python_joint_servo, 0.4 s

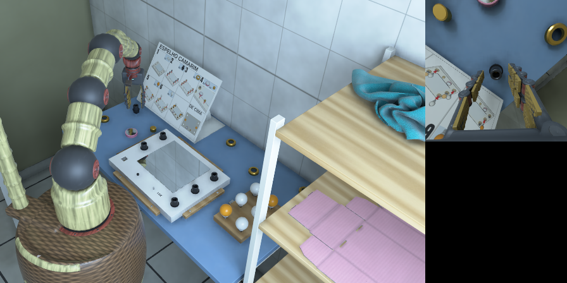R joints -20 61 12 52 0 54 0, 775 272 53, 0 0 -100, -34 94 0, 52. Torso joints 296. Base. Camera -645 -665 1307, 70 27 -66, 40 -92 5
arm.servo_j([-0.348, 1.064, 0.212, 0.908, 0.004, 0.950, 0.004])
arm.gripper.move(0.052)
torso.move(0.296)
base.move(0.000, 0.000, 0.000)

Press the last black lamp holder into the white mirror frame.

arm.servo_j([-0.349, 1.075, 0.219, 0.905, 0.004, 0.927, 0.004])
